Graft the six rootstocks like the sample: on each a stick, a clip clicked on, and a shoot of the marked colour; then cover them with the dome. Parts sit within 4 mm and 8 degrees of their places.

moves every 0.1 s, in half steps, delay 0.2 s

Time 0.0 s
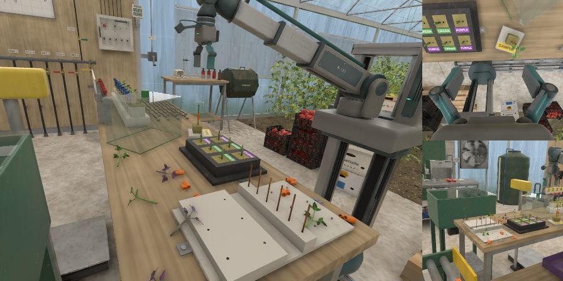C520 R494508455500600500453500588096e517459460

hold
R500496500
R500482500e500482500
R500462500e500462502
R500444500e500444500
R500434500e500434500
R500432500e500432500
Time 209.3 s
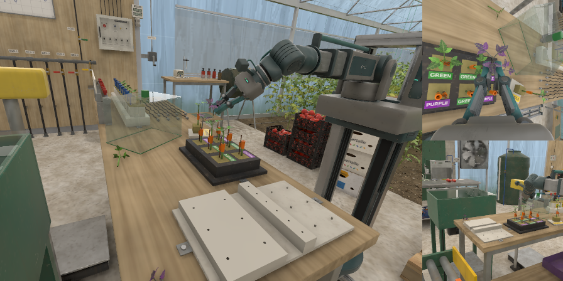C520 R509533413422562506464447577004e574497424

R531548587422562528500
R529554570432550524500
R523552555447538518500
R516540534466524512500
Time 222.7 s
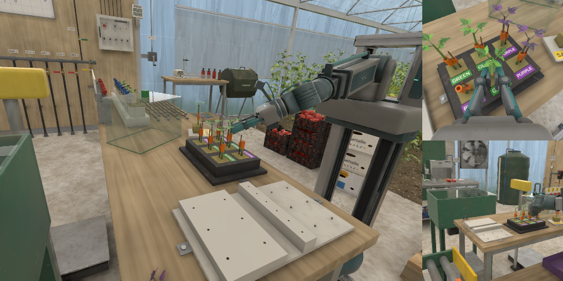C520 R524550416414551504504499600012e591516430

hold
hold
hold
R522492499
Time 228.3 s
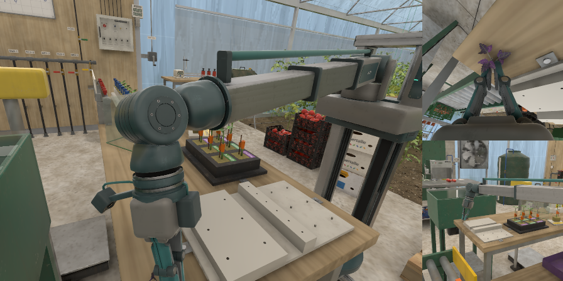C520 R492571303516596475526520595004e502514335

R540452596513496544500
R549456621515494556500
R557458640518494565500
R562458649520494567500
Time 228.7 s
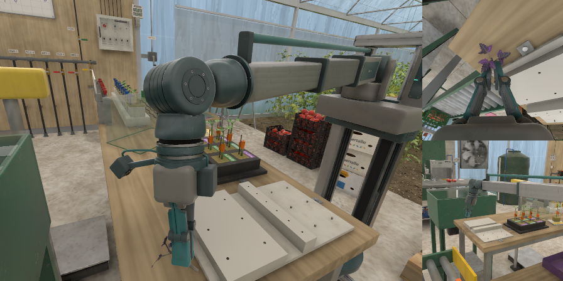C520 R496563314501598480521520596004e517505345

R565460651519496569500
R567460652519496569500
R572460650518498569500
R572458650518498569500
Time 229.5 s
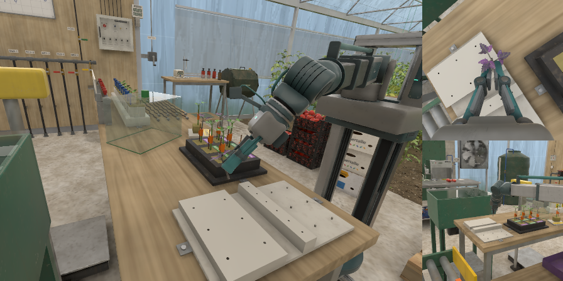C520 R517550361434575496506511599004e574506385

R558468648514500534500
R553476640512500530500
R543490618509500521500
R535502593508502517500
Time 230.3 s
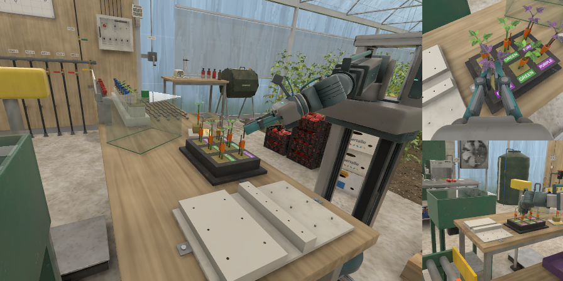C520 R531544399414550503504501600004e597512416

hold
hold
R502504500
R502508500
R502512500
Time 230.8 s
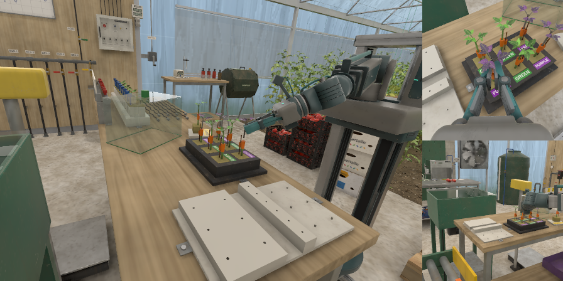C520 R532544401413550503504501600004e598512417

R502514500
R502514500
R502514500
R500514500
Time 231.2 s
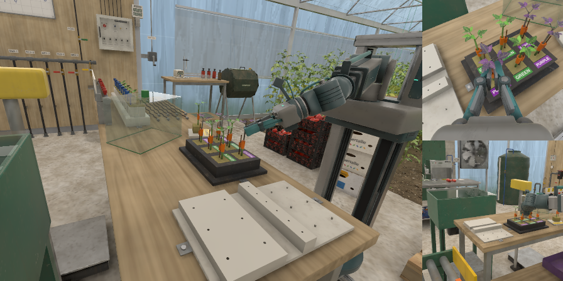C520 R532546401413550503504501600004e598514417

R500514500
R500514500
R500514500
hold
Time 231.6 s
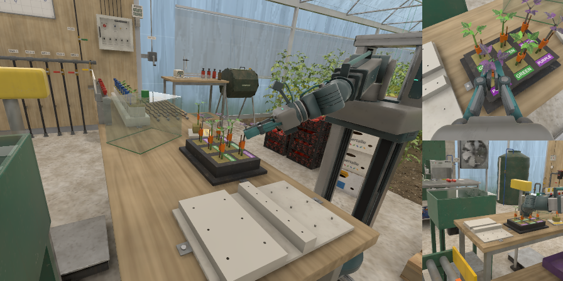C520 R532548401413550503504501600004e598516417

hold
hold
hold
R500500500502500500507
hold
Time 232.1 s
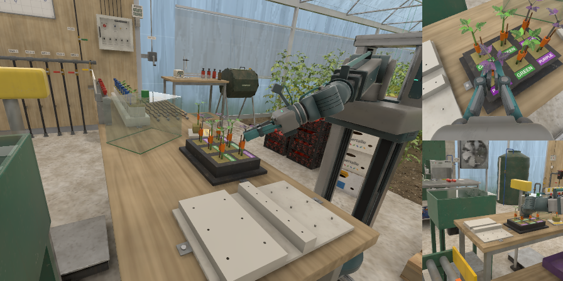C520 R532550401413550503504501600004e598517417

hold
hold
hold
hold
hold
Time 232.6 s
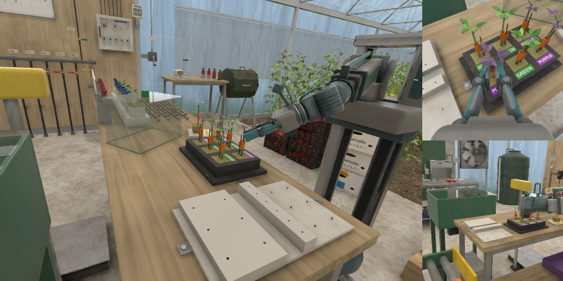C520 R532550401413549504504500600013e598517417

hold
R524492499
R547482498500500498500
R561468500505496495500
R556458507510492487535
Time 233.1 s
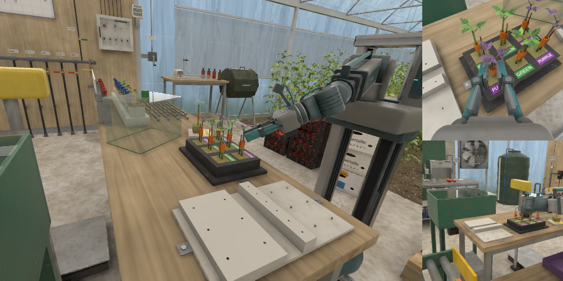C520 R535549401413550504504500600013e601516417

R538444517519486474500
R519434529529478461500
R493430539535472450500
R466432548535468444500
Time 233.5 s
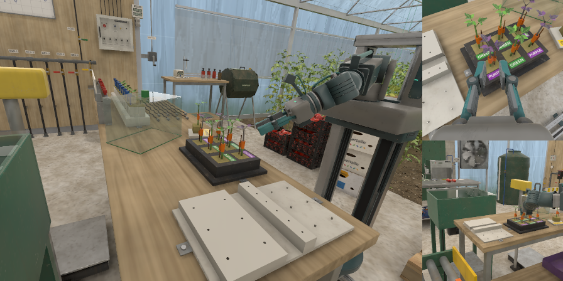C520 R542542402418556503499493600028e605509419

R434442556529474449500
R410454559520482456500
R387468562510496465500
R371478564504506470500
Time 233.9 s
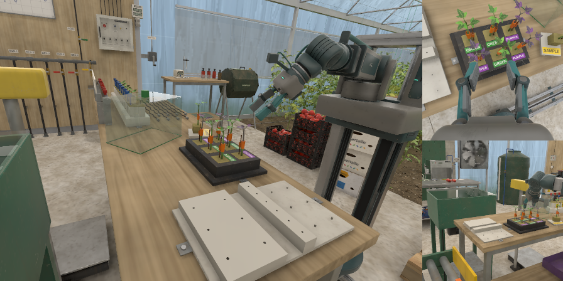C520 R534531411438578505479478595048e588488425

R360484567501512476500
R358486569501514478500
R358488569501516478500
R358488569501516480500
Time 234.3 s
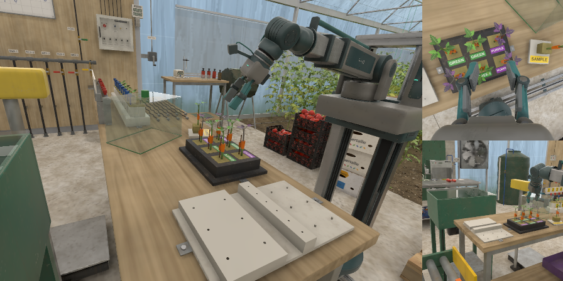C520 R513528421451587508480479596048e562481429

R357488566501518480500
R357486566503518480500
R357486566503518480500
R358486569503518480500
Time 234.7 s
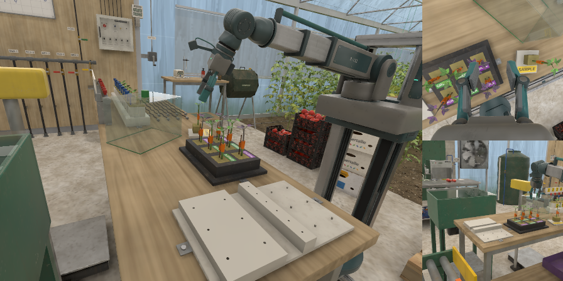C520 R490526432463592513486481597048e534477434

R358486569503518480500
R358486567501516478500
R361486561495518475500
R368486556485518472500
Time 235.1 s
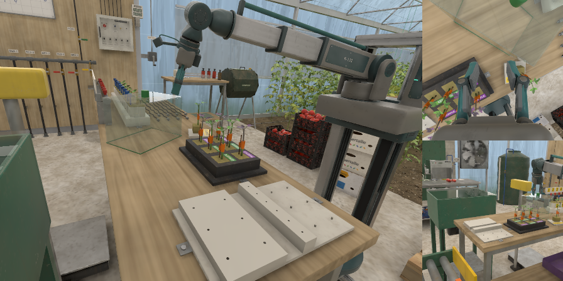C520 R467524442475595517494481598048e505473440

R381490547472518466500
R400494540464518465500
R432496526471512474500
R464498514482508486500
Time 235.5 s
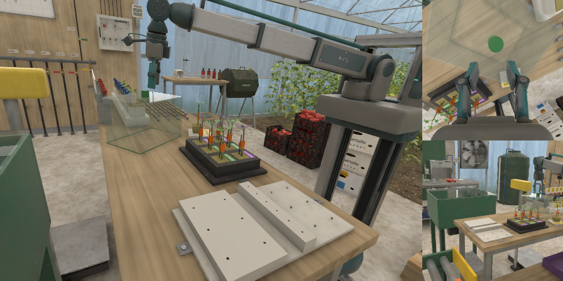C520 R449522449491599510500490600048e482470448

hold
hold
hold
hold
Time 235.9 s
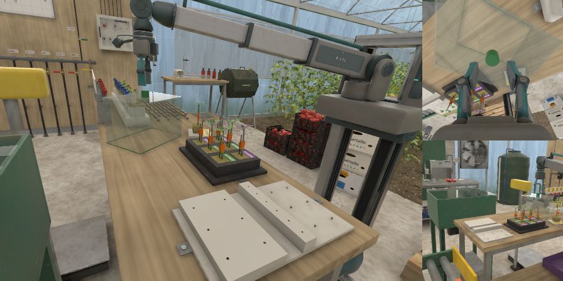C520 R443522451500600499504501600048e467468456

R500518500
R500534498502498500500
R500550498
R500552498
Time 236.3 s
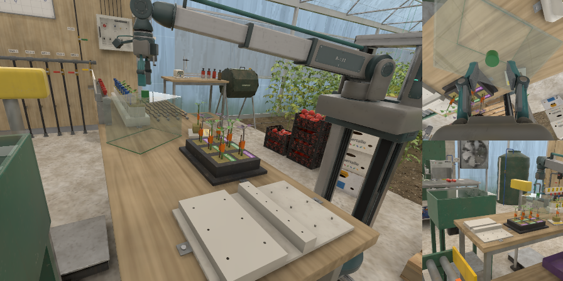C520 R443524452500600500504500600048e467470456

R500538500
R500520500
hold
R500502500500500500474
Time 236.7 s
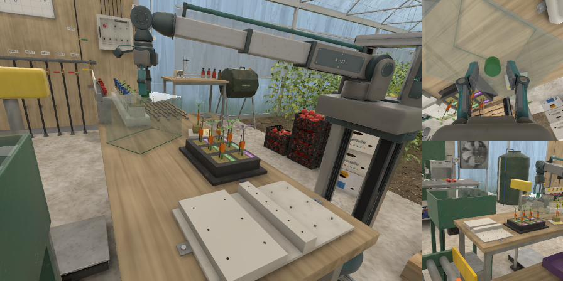C520 R443530451500600500504500600048e467476456

hold
hold
hold
hold
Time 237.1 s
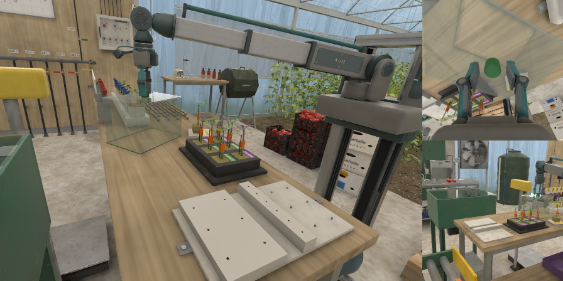C520 R443531451500600500504500600037e467476456

hold
hold
R500500500500500500492
hold
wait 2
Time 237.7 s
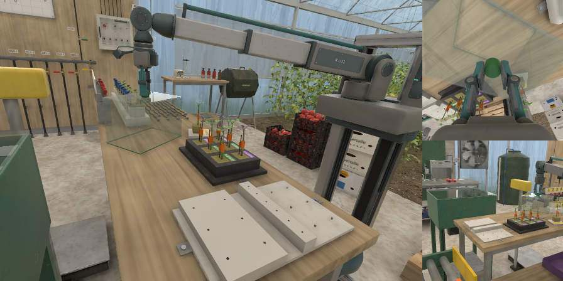C520 R443531451500600500504500600027e467476456

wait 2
R500464500
R500426500
R500392500
R502380500
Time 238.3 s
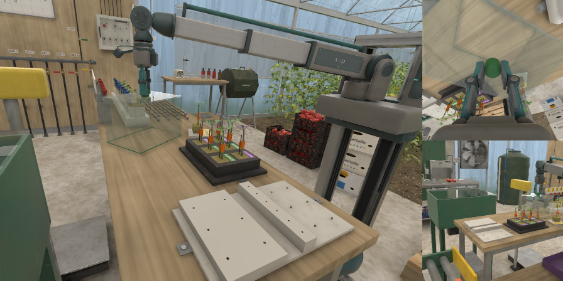C520 R443529451500600500504500600027e467476456

R506382497
R513386490
R529392479500498500500
R546400470502494502500
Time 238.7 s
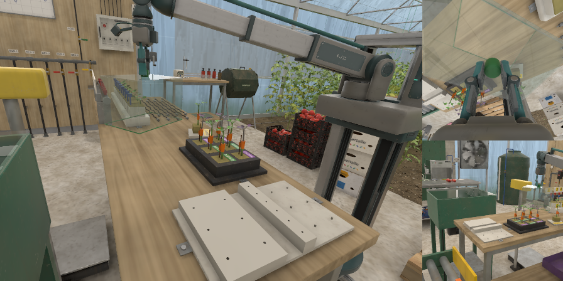C520 R444508451500600500504500600027e468456455

R566416458502486502500
R583434448502478502500
R598454442500466500500
R604470441500456500500
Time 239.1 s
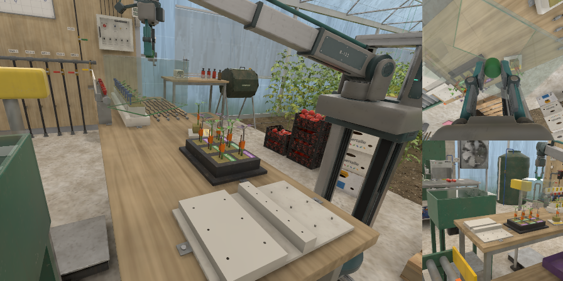C520 R453494445499600501498499600027e477444450

R611484437500448500500
R615492438500442500500
R617494438500440500500
R619496438500438500500
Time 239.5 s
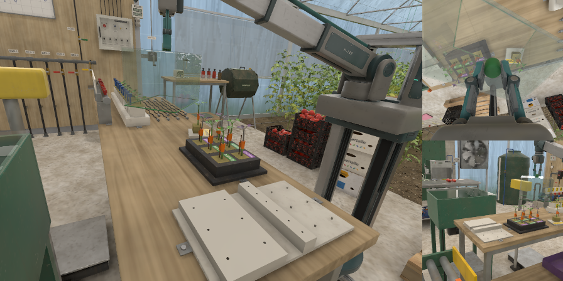C520 R470490435499600501471499596027e494441442

R619496438498438500500
R619498438498440500500
R617498438500444500500
R617498438500448500500
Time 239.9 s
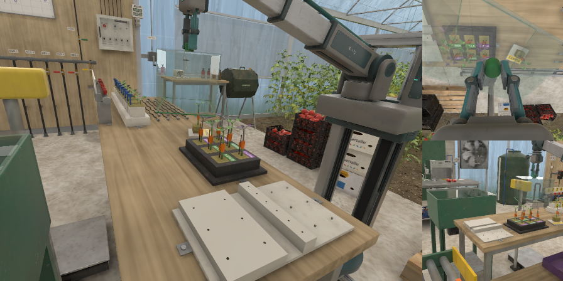C520 R489490426498600500441499581027e512441435

R617498438500456498500
R610498441501466496500
R580498456501478496500
R545500476
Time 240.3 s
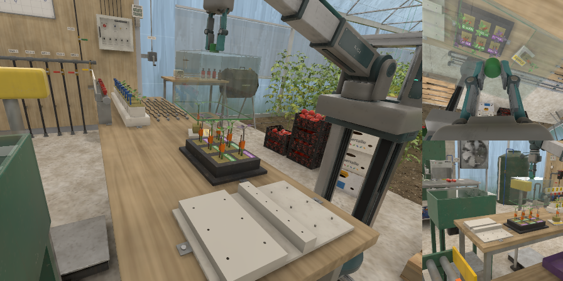C520 R507490416499600500422499563027e529441427

hold
hold
hold
R502514498
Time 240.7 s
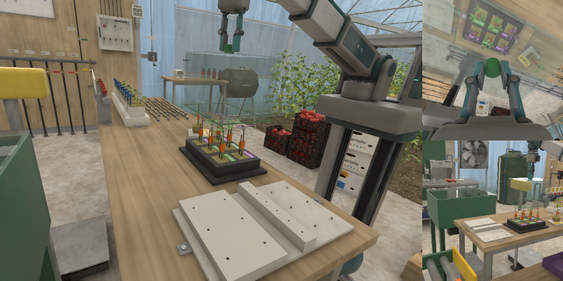C520 R513490413500600500419500559027e534441424

R502532498
R502552498
R502562500502500500500
R500568500
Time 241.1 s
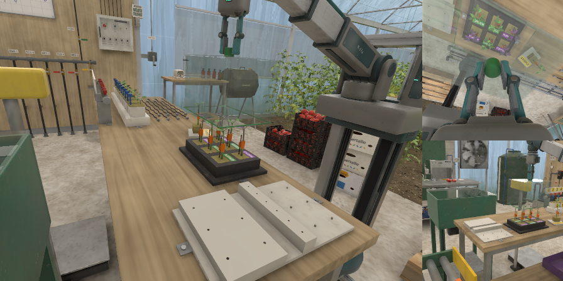C520 R513494413500600500419500559027e534445424

R500570500
R500574500
R500574500
R500574500
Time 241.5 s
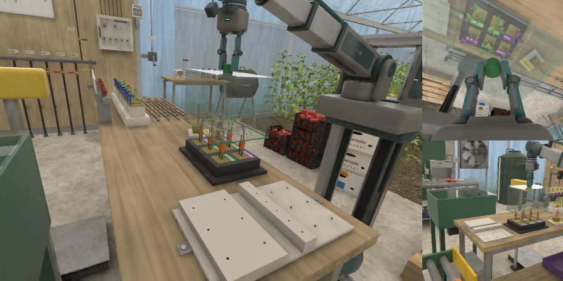C520 R513505413500600501419499559027e535455424

R500570500
R502550500
hold
hold
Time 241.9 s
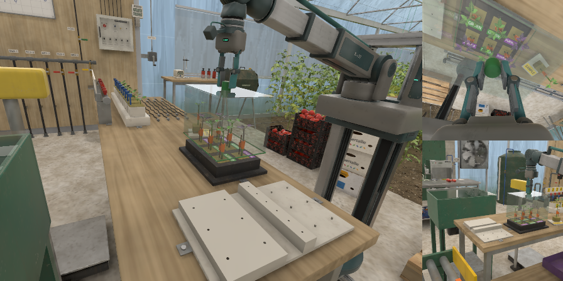C520 R513517413500600501419499559027e535465424

hold
R500500500
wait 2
R498502502
R498508502498502500500
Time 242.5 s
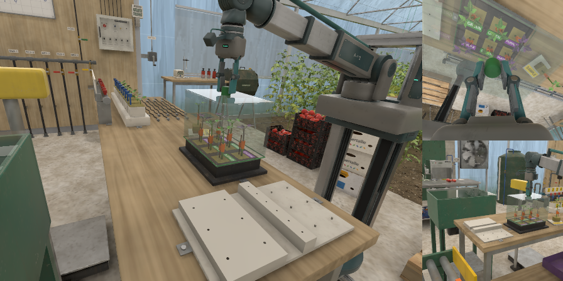C520 R513518413500600501419499559027e535466424

R498512502
R500514502
R500514500
R500514500
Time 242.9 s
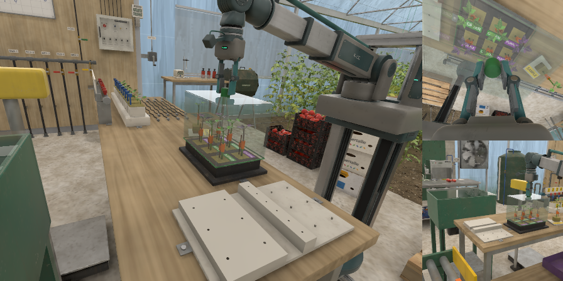C520 R513520413500600500419500559027e535468425

R500514500
R500516500
R500516500
R500514500
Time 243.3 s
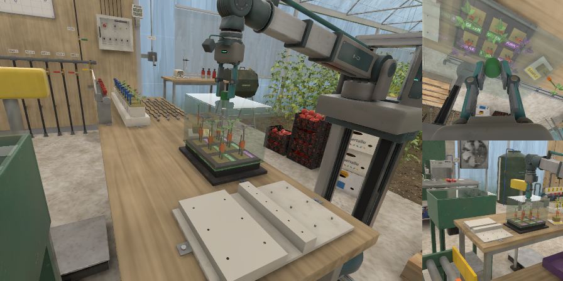C520 R513522413500600500420500559027e535470425

R500514500
R500514500
R500514500
R500514500
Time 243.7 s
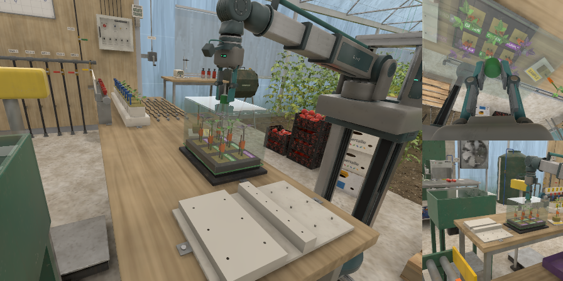C520 R513525413500600500420500559027e535472425

R500514500
R500514500
R500510500
hold
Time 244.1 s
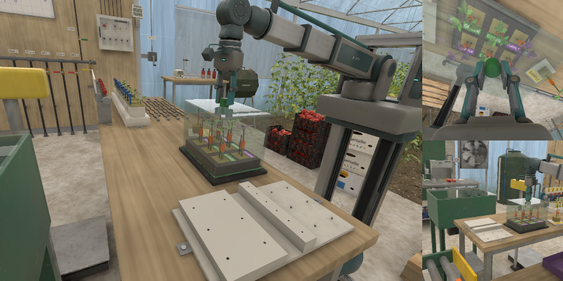C520 R513527413500600500420500559027e535474425

hold
R502504500500500500523
hold
hold
hold
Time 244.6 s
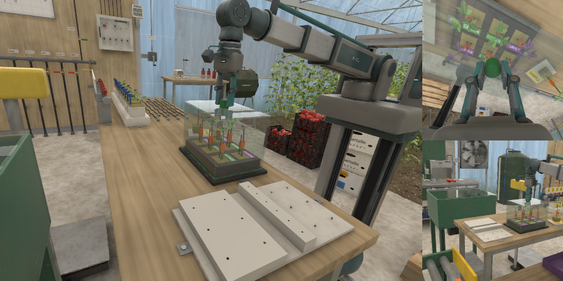C520 R513528413500600500420500559027e535475425

hold
hold
R500486500
R502464502
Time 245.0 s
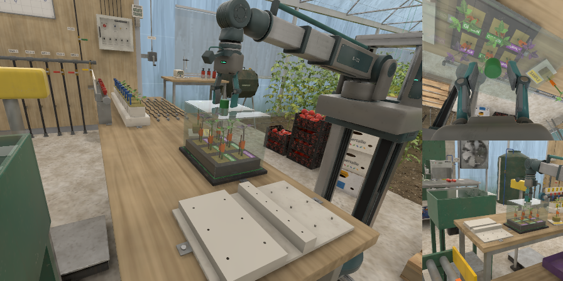C520 R513528413500600500420500559050e535475425

R511446505
R527440513
R547442524
R568448535
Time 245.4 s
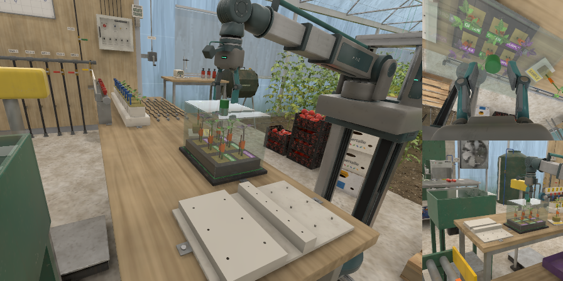C520 R514523414500600500420500559050e536469425

R585454543
R595456548
R582464541
R553478527
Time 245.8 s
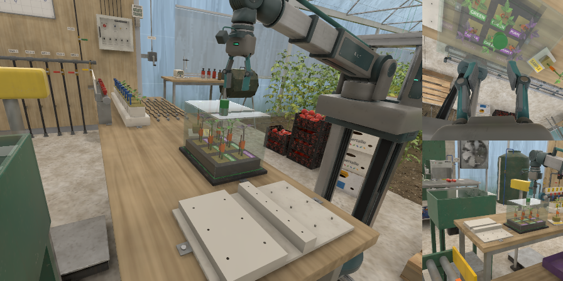C520 R524514419500600500420500559050e548463432

hold
hold
hold
hold
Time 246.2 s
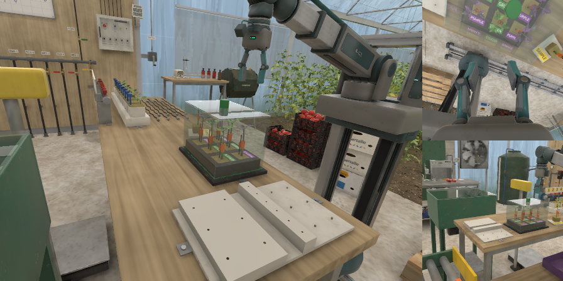C520 R533511424500600500420500559050e555461435

hold
hold
hold
hold
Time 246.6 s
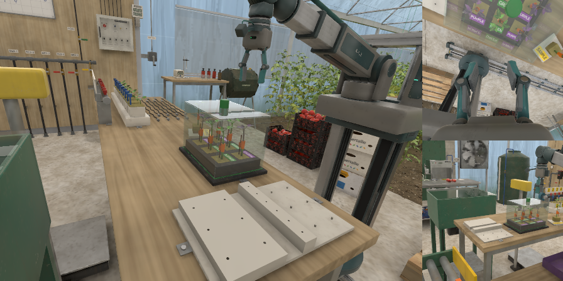C520 R533511424500600500420500559050e554461435

hold
hold
hold
hold
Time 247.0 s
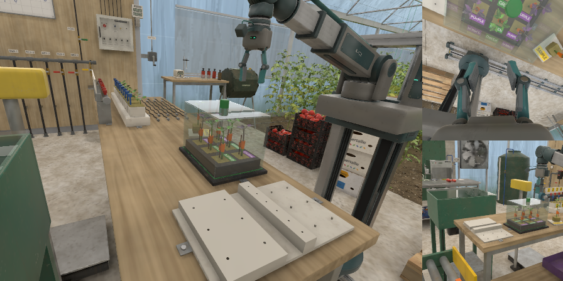C520 R533511424500600500420500559050e554461435

done
